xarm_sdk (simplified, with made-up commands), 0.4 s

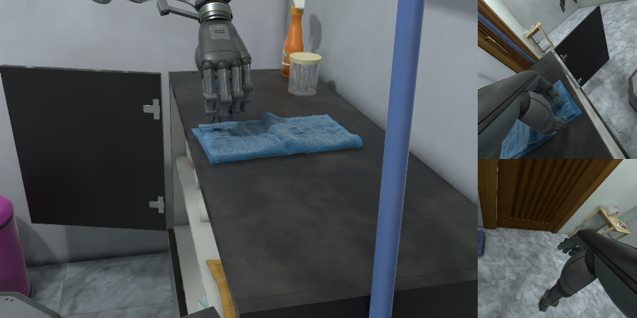R 687 -495 870, 0 0 -100, 100 0 0, 114, tips 18 -13 147, 25 124 148, 5 125 149, -15 125 145, -33 123 122. L 444 425 849, 4 -4 -100, -65 76 -6, 34, tips 18 -30 148, 25 -82 149, 5 -83 149, -15 -83 145, -33 -85 130. Camera 856 -268 1162, -40 79 -46, 88 47 4
right.set_servo_cartesian([687.4, -495.0, 870.4, -179.9, 0.0, 90.0])
right.set_gripper_position(850)
right.move_thumb(17.7, -12.6, 147.0)
right.move_index(25.1, 124.1, 148.4)
right.move_middle(4.7, 124.6, 149.1)
right.move_ring(-14.9, 125.1, 144.7)
right.move_little(-33.4, 122.9, 122.4)
left.set_servo_cartesian([444.0, 424.6, 849.2, -176.8, 0.1, -139.2])
left.set_gripper_position(256)
left.move_thumb(18.2, -29.8, 148.3)
left.move_index(24.7, -81.6, 149.3)
left.move_middle(4.7, -82.5, 148.8)
left.move_ring(-14.9, -82.8, 144.6)
left.move_little(-32.9, -85.0, 130.2)

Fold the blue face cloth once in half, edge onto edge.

right.set_servo_cartesian([687.3, -495.1, 870.4, -179.9, 0.0, 90.0])
left.set_servo_cartesian([446.8, 422.0, 857.0, -177.6, 0.0, -139.2])
left.set_gripper_position(158)
left.move_thumb(18.3, -39.3, 146.3)
left.move_index(25.0, -74.8, 148.3)
left.move_middle(4.7, -78.9, 148.8)
left.move_ring(-14.9, -77.8, 144.6)
left.move_little(-32.9, -80.0, 130.2)
